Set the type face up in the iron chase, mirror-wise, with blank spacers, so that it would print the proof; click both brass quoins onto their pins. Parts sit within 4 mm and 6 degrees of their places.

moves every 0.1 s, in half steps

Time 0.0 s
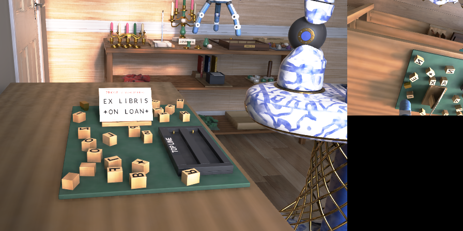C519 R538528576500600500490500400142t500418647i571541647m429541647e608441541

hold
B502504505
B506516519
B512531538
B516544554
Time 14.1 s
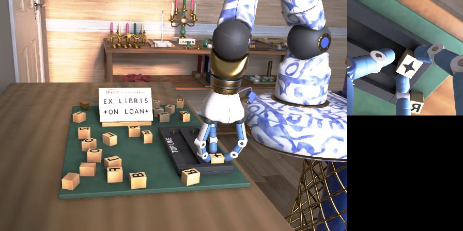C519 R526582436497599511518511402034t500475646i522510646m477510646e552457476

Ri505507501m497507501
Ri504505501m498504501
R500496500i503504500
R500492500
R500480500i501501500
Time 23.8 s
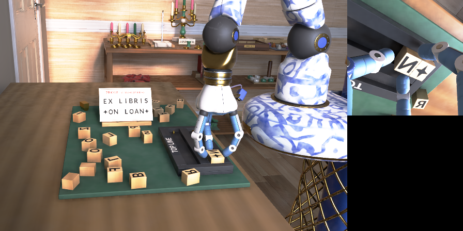C519 R525582441500600493523493403038t500475645i526512646m475511646e552454485

hold
R500498500t500497501
R500492500
R500482500
R500470500
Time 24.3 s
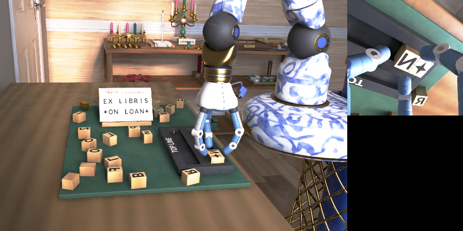C519 R525579441500600493523493403041t500471646i525514646m475514646e553453486

R489466509503512500500
R472472523506530500500
R455480537508550499500
R447486547511564499500
R444488547511570499500i500501500
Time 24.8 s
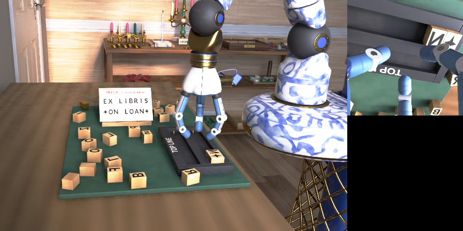C519 R515573450500600500485500401041t500471646i525514646m475514646e556451488

R445492545513570498500
R444494547511572496500
R444496547511572494500
R444498547509572492500
R444502547509572492500
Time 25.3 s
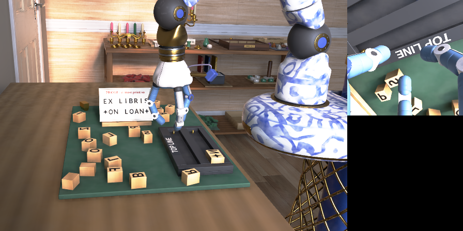C519 R501572462508599507428510431042t500471646i525515646m475514646e550454487

R445506545507568492500
R449506543507560492500
R457508537504548493500
R468508525501534496500
R480506517501520498500
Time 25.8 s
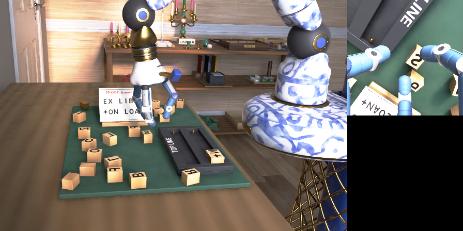C519 R490574472517598505406517470042t500471646i525515646m475514646e541461488

R492502506
R499500502
hold
hold
R500518500
R500534500
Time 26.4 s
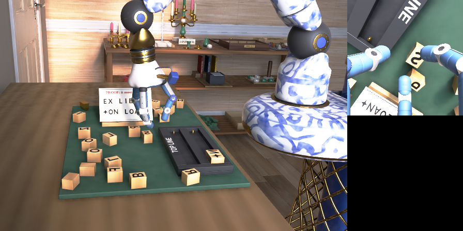C519 R490577472516598505406517471042t500471646i525515646m475514646e539462488

R500540500
R500534500t500502500i499499500m502500500
R500522500502500501500t500508500i494496500m507497500
R500512500t500504500i498498500m503499500
R500504500t500504499i495497499m505497499
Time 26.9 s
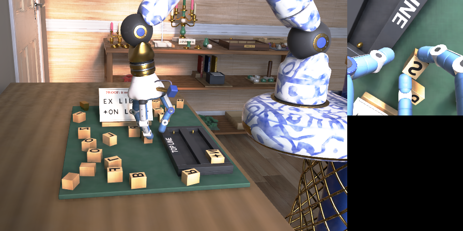C519 R490583472516599506406517471033t500477646i522512646m478513646e536465487

Rt500505497i491495496m509495496
Rt500507497i489494495m511494495
Rt500505498
Ri490497497m509497497
R500498500m509498497
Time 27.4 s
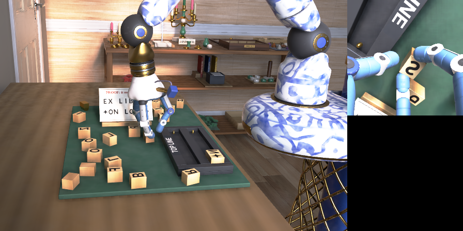C519 R490583472516599506406517471025t500483643i521508645m479508645e536465487

R500488500
R500476500
R500460500
R500454500
R500466500
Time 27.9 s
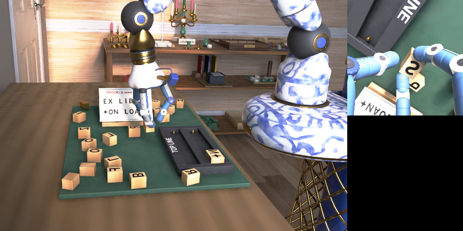C519 R490575472516599506406517471025t500483643i520508645m479508645e539462488

hold
R500498500
hold
hold
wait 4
R509494487498488499500
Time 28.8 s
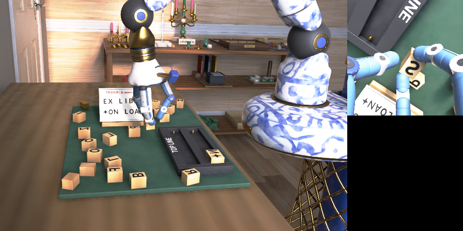C519 R490574472516599506406517470025t500483643i520508645m479508645e540461488

R519488472497472500500
R529486457496454499500
R533488449496442499500
R535492443494432498500
R538494440494426498500
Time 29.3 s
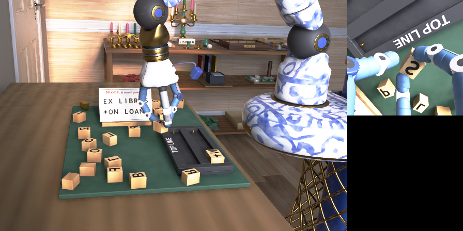C519 R498572460514599509431516430025t500483643i520508645m479508645e544459486

R539496439494424498500
R539498439494424495500
R540502442494426495500
R540504442495426493500
R538508443497432495500
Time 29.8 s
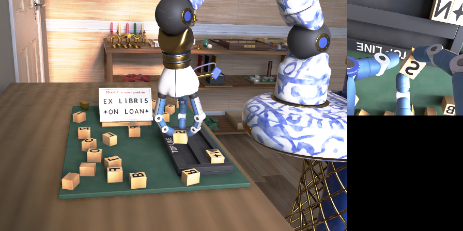C519 R508572444510599513492514401025t500483643i520508645m479508645e546459482

R533510449498442496500
R525510461498458496500
R519508472498472496500
R509506487498486499500
hold
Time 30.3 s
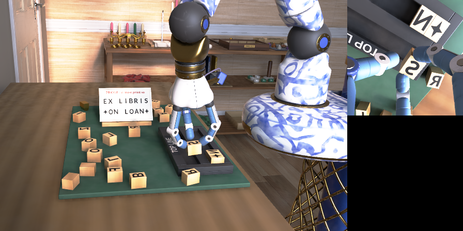C519 R513574436508598515521513403025t500483643i520508645m479508645e545461477

hold
hold
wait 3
R501512496497500500500
R501524496
R501526498497498500500
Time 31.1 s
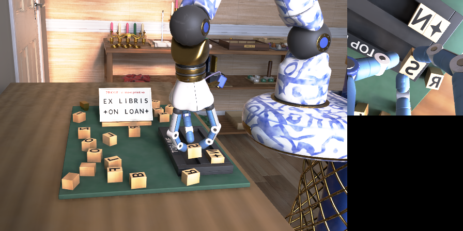C519 R513577436508599514521512403025t500483643i520508645m479508645e544462477

R500518500499498502500
R500510500499500507500
R498504499497500513500
R502502501497500516500
R506502502497500516500
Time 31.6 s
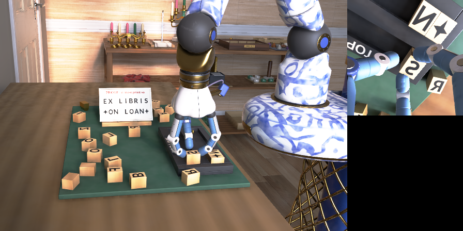C519 R512580436501599512520511403025t500483643i520508645m479508645e546461476

R506504500
R503508500499500504500
R503510497
R502508494
hold
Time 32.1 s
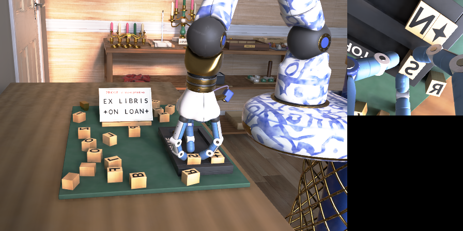C519 R513581435496599511520511403025t500483643i520508645m479508645e548460475

hold
R501500498
hold
hold
hold
hold
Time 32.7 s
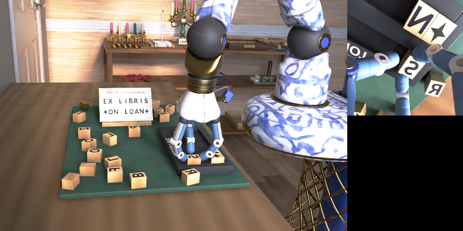C519 R513582435496599511520511403024t500483643i520507645m479507645e548460474

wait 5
Ri492499497m509498497
Rt500497501i495501498m507500498
Rt500492502i500504500m501503500
Rt500489503i505507501m496506501
Rt500491503i505507502m496506502
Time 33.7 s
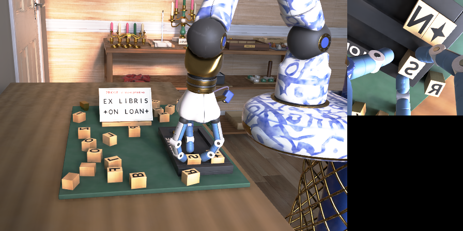C519 R513582435496599511520511403035t500474646i523512646m476511646e548460474

Rt500495501i504506501m497507501
Ri502502501m499503501
R500494500
R500488500i502501500
R500478500
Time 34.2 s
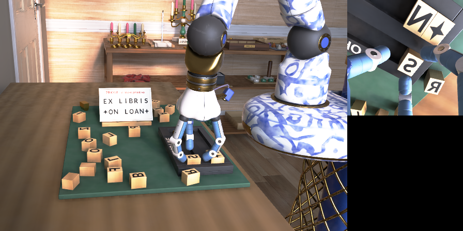C519 R513580434496599511520511403042t500471646i525515647m475515647e548460475

R496468502t500498501i502501500m499501500
R471464506498492499500t500498500
R440468512498482499500t500498500
R414472532497474497500
R403474551496472499500
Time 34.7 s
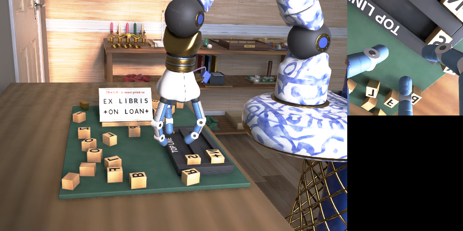C519 R500572439496600508533509406046t500469646i527516647m474516647e546459480

R399476566496472499500
R399480569497474500500
R399482574498474499500
R402484577497474500500
R403486582497474500500
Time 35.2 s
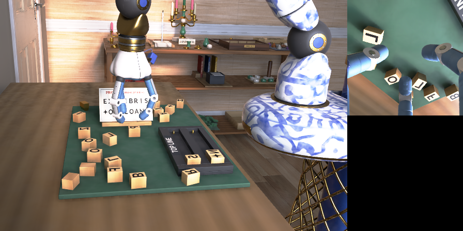C519 R474567458496600505555506417046t500469646i527516647m474516647e536463493

R404488584498474499500
R407490584498474499500
R406494585498474499500
R409498588497474500500
R410502589497472500500
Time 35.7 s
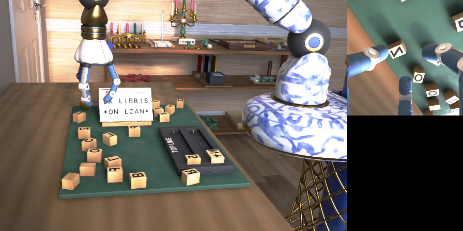C519 R450565481498600502573503432046t500469646i527516647m474516647e525475505

R416508591498472499500
R420516592498472499500
R433528587498474499500
R453536576498478499500
R476536553500482500500
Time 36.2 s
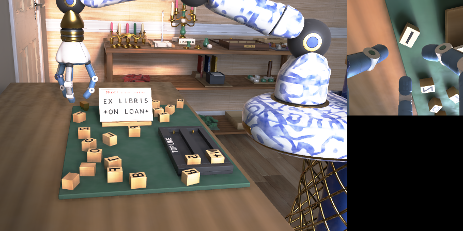C519 R434572502501600500587499450046t500469646i527515647m474516647e514496512

R493532533502488501500
R501518514
hold
hold
hold
hold
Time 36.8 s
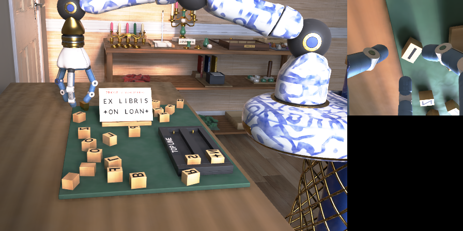C519 R433575505500600500588500453046t500469646i527515647m474516647e513499514

R501518498
R503536500502498501500
R503542500
R501532498t500502500i497498500m503498500
R500522500t500508500i493496500m508495500
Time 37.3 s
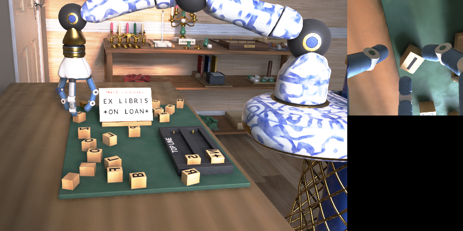C519 R434582505500600501589501454045t500469646i526515647m474515647e513500514

R500512500t500512500i489494500m510494500
Rt500510500i495497500m505497499
Rt500505500i500500499m501500499
Rt500500499i495498498m506497498
Rt500502498i490495496m511495496
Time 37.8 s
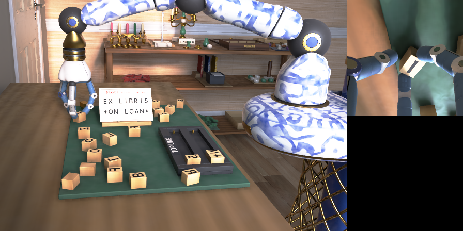C519 R434584505499600501589501454029t500481646i522512647m479511647e512501514

R500500500t500506497i486493494m514493494
R500498500m514494494
R500490500
R500476500
R500460500
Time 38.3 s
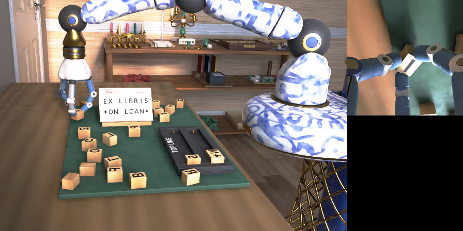C519 R434582505500600501589501454022t500486643i521507646m480506646e513500514

R500452500
R500466500
R500486500
hold
hold
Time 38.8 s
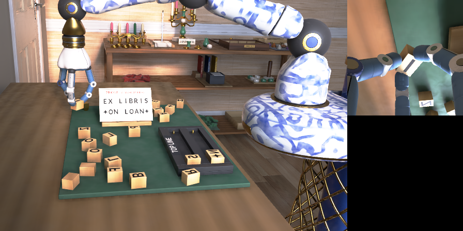C519 R434575505499600501589501454022t500486643i521507646m480506646e514497514

R505484488501510498500
R511470472501520496500
R530466447501526496500
R553476427501528496500
R572484414501528496500e531432482
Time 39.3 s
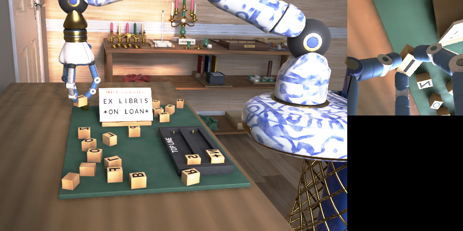C519 R440569495502600502580500440022t500486643i521507646m480506646e516489510

R581490412501526496500e534434482
R587494411500524494500
R591494412500522494500
R594496415500522494500
R597498418500522494500
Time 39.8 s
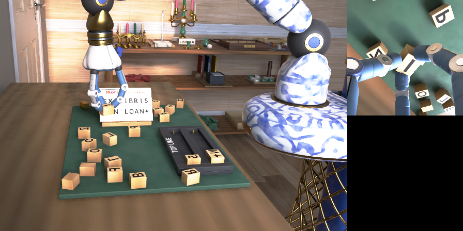C519 R462568472505600502565498424022t500487643i521507646m480506646e526473504

R598498423500522494500
R598500423500522494500
R599500424500522494500
R602502427500522494500
R604504431498524496500
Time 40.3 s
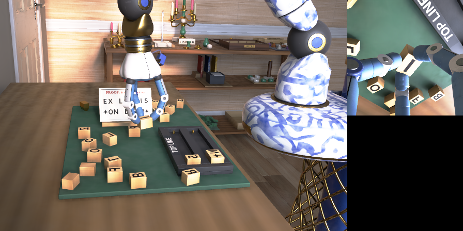C519 R488568453509600500548496412022t500487643i521507646m480506646e537463495

R604506437497526495500
R597512449498528493500
R582518463498528493500
R555524479498524496500
R529526494498518496500
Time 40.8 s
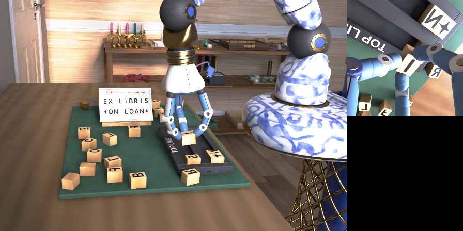C519 R510572440512599496525493403022t500487643i521507646m480506646e545458490

R508518499
R502508501498504499500
hold
hold
R499502502500498500500
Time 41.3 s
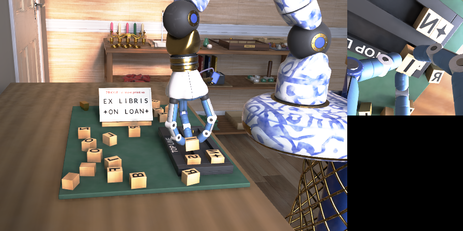C519 R512574440512599495521492403022t500487643i521507646m480506646e544458489

R500508500
R501514498
R501520496
R500520497
R500516500499500502500
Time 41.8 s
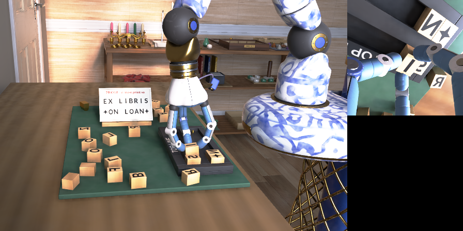C519 R512578440513599495522492403022t500486643i521507646m480506646e542460488

R500510500498500506500
R500504500497500513500
R502502501497500516500
R504502501497500516500
R504504501
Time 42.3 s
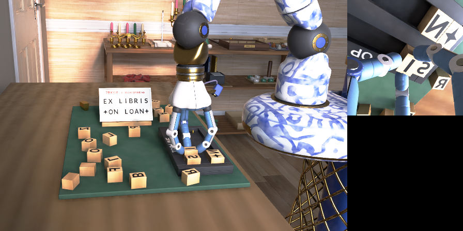C519 R512580440503600492522492403022t500486643i521507646m480506646e545458487

R504506498499500504500
R503508497
R502508494
hold
hold
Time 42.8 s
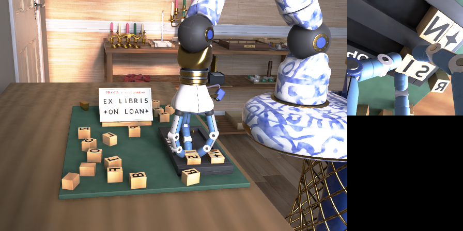C519 R512582439501600492523492403022t500486643i521507646m480505646e545458486

R501500498
hold
Ri490498497m510498497
Ri497500499m504500499
Rt500499500i500501500m500501500
Ri501501500m499501500
Rt500498500i502502500m499502500
Rt500497500i502502500m499502500
Rt500492501i504504500m496505500
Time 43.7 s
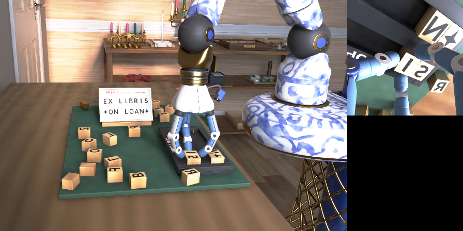C519 R512582439501600492523492403028t500483644i523508646m477507646e545458486

Rt500490502i504505501m496506500
Rt500491502i502505501m498506500
Ri500504500
Rt500497501i499502500
R500494500m500501500
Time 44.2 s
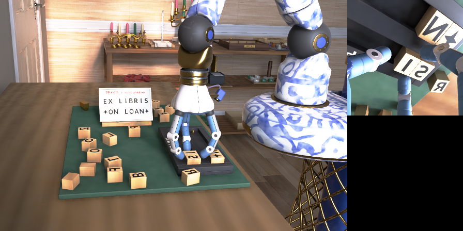C519 R512582439501600492523492403041t500472646i525514646m475513646e545458486

R500488500m500501500
R500476500t500499500
R500468500500504500500t500497500i502502500m498502500
R501472493500522500500
R500480484501544498500m499501500
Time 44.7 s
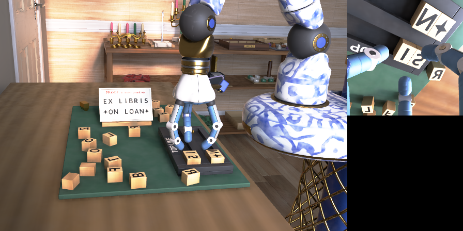C519 R512576438500600492512492401046t500469646i527515647m473515647e549455487

R503488479503564500500
R503490479503576500500
R501490477503580500500
R501492477503580497500
R503496479503582497500
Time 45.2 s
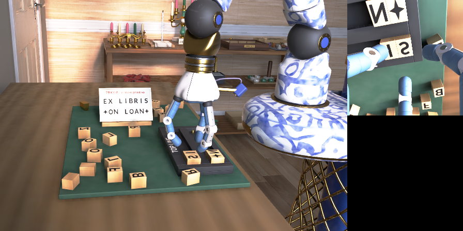C519 R513573432497600496447495416046t500469646i527516647m473515647e554454479

R503496479501582498500
R501498480501582498500
R500498479501582498500
R500498479501580498500
R503498479501580498500
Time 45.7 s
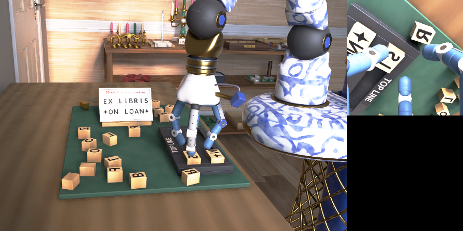C519 R513573427496600500404496474046t500469646i527516647m473515647e558456471

R503500479500582497500
R501500480500582497500
R501502480500582497500
R501502480500580497500
R500504479498580499500
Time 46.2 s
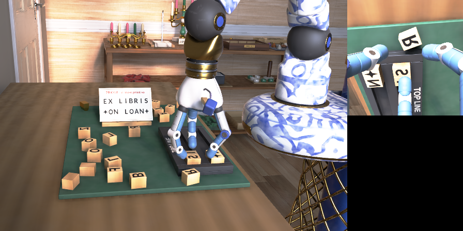C519 R513573421499600501411499545046t500469646i527516647m473515647e560458464

R500506479498580499500
R501506480498572499500
R502506483500562500500
R502508486500548500500
R501506490500532500500
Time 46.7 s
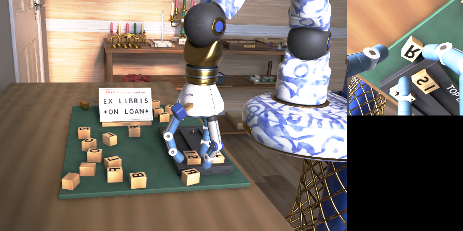C519 R513575416500600500449500586046t500469646i527516647m473515647e562461458

R501502496
R501500498500504500500
R500500500
hold
hold
hold
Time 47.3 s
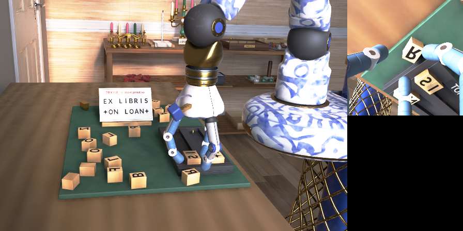C519 R513575416500600500452500588046t500469646i527516647m473515647e563462457

R499516502499498502500
R496532502
R496538502502498501500
R500532500t500502500i498499500m502499500
R502522501t500508500i493496500m507496500
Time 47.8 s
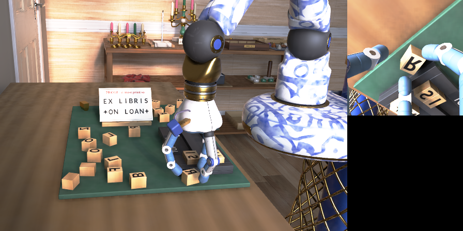C519 R513583416499600501451499587044t500470646i526515647m474515647e561465454

R500512500t500511500i490494500m510494500
Rt500506500i495497500m505497500
Rt500502499i496498498m505498498
Rt500503498i492496496m509496496
Rt500505497i489495495m511495495
